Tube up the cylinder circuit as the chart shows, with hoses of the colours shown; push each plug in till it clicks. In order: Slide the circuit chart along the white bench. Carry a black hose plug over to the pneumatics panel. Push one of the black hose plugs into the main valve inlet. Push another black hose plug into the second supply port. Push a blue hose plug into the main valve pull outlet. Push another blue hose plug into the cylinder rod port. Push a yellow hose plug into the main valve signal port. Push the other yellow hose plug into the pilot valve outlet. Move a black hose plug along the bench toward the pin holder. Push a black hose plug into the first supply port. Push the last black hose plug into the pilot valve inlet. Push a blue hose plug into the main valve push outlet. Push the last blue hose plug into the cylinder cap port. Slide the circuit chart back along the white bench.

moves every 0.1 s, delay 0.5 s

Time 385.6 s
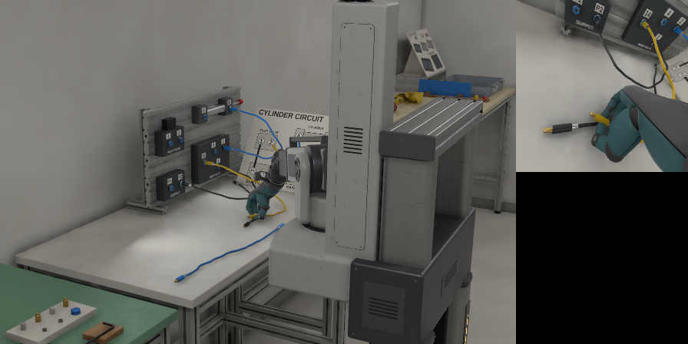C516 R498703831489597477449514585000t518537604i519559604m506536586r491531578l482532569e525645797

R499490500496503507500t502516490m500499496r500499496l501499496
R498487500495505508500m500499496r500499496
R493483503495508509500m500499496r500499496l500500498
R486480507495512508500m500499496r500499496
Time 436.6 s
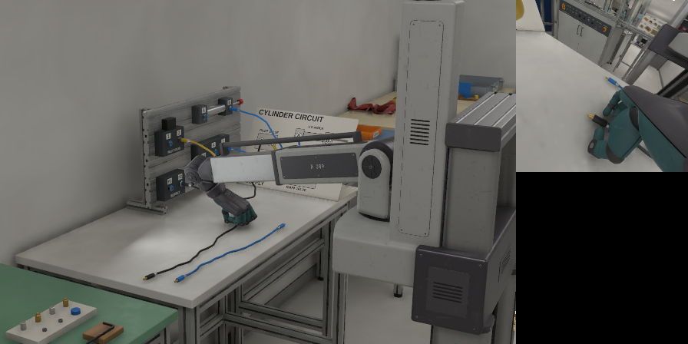C516 R487704822509597524593500464008t518528604i518567604m507536587r492531578l482532570e472650799

Rt500503501i501496500
Rt499503501
Rt499503501i500496500
Rt500501500i500498499
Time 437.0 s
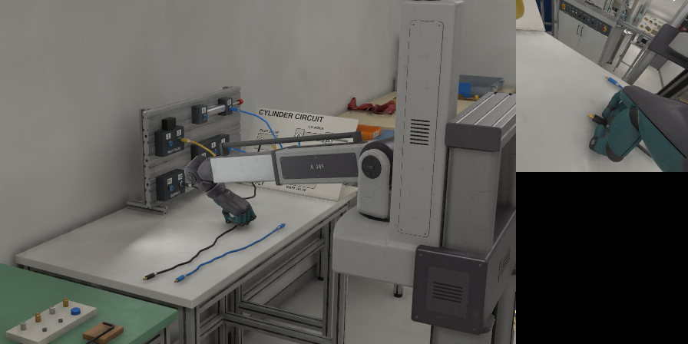C516 R487704822509597524593500464002t518532603i518562604m507536587r492531578l482532570e472650799

Rt500506497i501493496m500499497r500499497l501500498
Rt501511494i502489492m500498496r500499496l501499496
Rt501511494i502489492m500498496r500499496l502499496
Rt501513494i502487492m500498496r500499496l501499496
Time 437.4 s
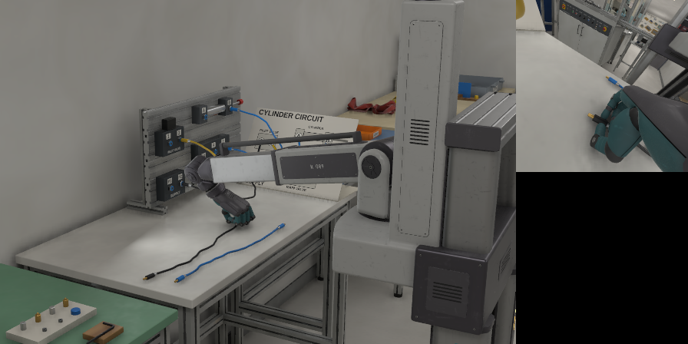C516 R487704822509597524593500464000t518535603i519559604m507536587r492531578l482532570e472650799

Rm500498496r500499496l501499496
Ri500488493m500499496r500499496l501499496
Rt501513493m500499496r500499496l501500496
Rm500499496r500499496l501500497
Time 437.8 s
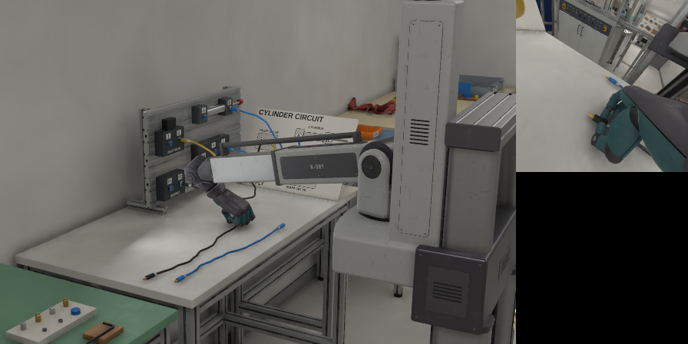C516 R487704822509597524593500464000t518536603i522557603m507535584r492530576l483532567e472651799

R500501500501500499500t502515490i503486490m500499496r500499496l500500497
R500498500504499498500t502516489i504485490m500499496r500499496
R500493500506498497500i503485490m500499496r500499496l500500498
R500488500509497497500t501512492i502489493m500500496r500500496l500501498
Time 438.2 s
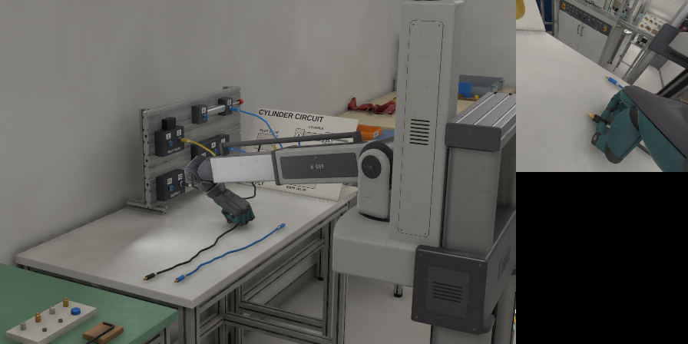C516 R487704822509597524593500464000t518537604i519557603m507533579r492529572l484530562e472650799

R498485501510495496500t501507495i502493496
R495483502510492495500i501493496m500501498
R491483504509488496500t501508495i500492496m500501498r500501498
R489483505506484497500
